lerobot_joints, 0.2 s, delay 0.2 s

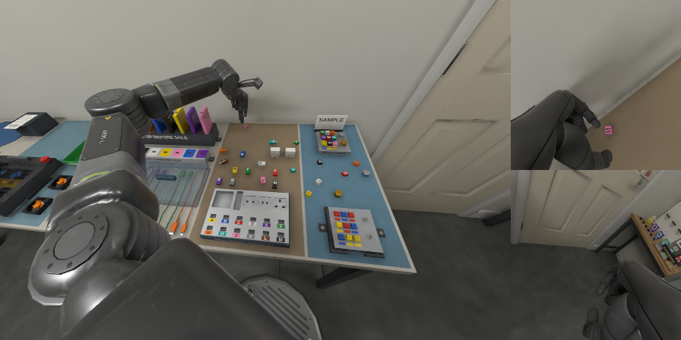R joints 102 107 -89 128 71 -65 37, 360 -457 123, 0 0 -100, 98 -20 0, 10, tips 18 29 107, 18 65 108, 7 43 74, -10 40 66, -21 39 59. L joints 98 67 -94 78 69 -62 44, 579 501 78, -6 -3 -100, -89 -44 7, 25, tips 15 -15 124, 16 -65 125, 6 -44 74, -10 -40 66, -21 -39 59. Torso joints 219. Base. Head 37 46. Camera 111 49 500, 47 42 -78, 60 -80 -7
{"right_j1.pos": 101.7, "right_j2.pos": 106.8, "right_j3.pos": -88.8, "right_j4.pos": 128.4, "right_j5.pos": 71.1, "right_j6.pos": -65.2, "right_j7.pos": 37.0, "right_grip.pos": 11, "right_thumb_x.pos": 17.7, "right_thumb_y.pos": 28.7, "right_thumb_z.pos": 106.8, "right_index_x.pos": 17.5, "right_index_y.pos": 64.7, "right_index_z.pos": 107.6, "right_middle_x.pos": 6.5, "right_middle_y.pos": 43.5, "right_middle_z.pos": 74.1, "right_ring_x.pos": -10.0, "right_ring_y.pos": 40.4, "right_ring_z.pos": 66.3, "right_little_x.pos": -21.1, "right_little_y.pos": 39.2, "right_little_z.pos": 59.3, "left_j1.pos": 97.5, "left_j2.pos": 66.7, "left_j3.pos": -94.0, "left_j4.pos": 78.5, "left_j5.pos": 68.6, "left_j6.pos": -61.9, "left_j7.pos": 44.4, "left_grip.pos": 26, "left_thumb_x.pos": 15.2, "left_thumb_y.pos": -14.7, "left_thumb_z.pos": 124.4, "left_index_x.pos": 15.6, "left_index_y.pos": -65.1, "left_index_z.pos": 125.4, "left_middle_x.pos": 5.9, "left_middle_y.pos": -43.6, "left_middle_z.pos": 74.1, "left_ring_x.pos": -10.0, "left_ring_y.pos": -40.0, "left_ring_z.pos": 66.5, "left_little_x.pos": -21.5, "left_little_y.pos": -39.2, "left_little_z.pos": 59.2, "t1.pos": 218.8, "forward.pos": 0.0, "left.pos": 0.0, "turn_left.pos": 0.0, "pan.pos": 37.3, "tilt.pos": 45.8}

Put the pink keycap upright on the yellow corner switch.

{"right_j1.pos": 101.7, "right_j2.pos": 106.9, "right_j3.pos": -88.7, "right_j4.pos": 128.5, "right_j5.pos": 71.2, "right_j6.pos": -65.3, "right_j7.pos": 37.0, "right_grip.pos": 11, "right_thumb_x.pos": 17.7, "right_thumb_y.pos": 28.8, "right_thumb_z.pos": 106.7, "right_index_x.pos": 17.4, "right_index_y.pos": 64.5, "right_index_z.pos": 107.6, "right_middle_x.pos": 6.5, "right_middle_y.pos": 43.6, "right_middle_z.pos": 74.3, "right_ring_x.pos": -10.1, "right_ring_y.pos": 40.6, "right_ring_z.pos": 66.3, "right_little_x.pos": -20.8, "right_little_y.pos": 39.1, "right_little_z.pos": 59.2, "left_j1.pos": 94.8, "left_j2.pos": 67.2, "left_j3.pos": -92.4, "left_j4.pos": 72.4, "left_j5.pos": 79.6, "left_j6.pos": -51.5, "left_j7.pos": 19.1, "left_grip.pos": 15, "left_thumb_x.pos": 15.2, "left_thumb_y.pos": -24.0, "left_thumb_z.pos": 123.8, "left_index_x.pos": 15.6, "left_index_y.pos": -59.6, "left_index_z.pos": 123.9, "left_middle_x.pos": 5.8, "left_middle_y.pos": -43.7, "left_middle_z.pos": 72.6, "left_ring_x.pos": -10.0, "left_ring_y.pos": -40.0, "left_ring_z.pos": 64.5, "left_little_x.pos": -21.4, "left_little_y.pos": -39.2, "left_little_z.pos": 58.2, "t1.pos": 218.1, "forward.pos": 0.0, "left.pos": 0.1, "turn_left.pos": 0.0, "pan.pos": 37.2, "tilt.pos": 45.8}
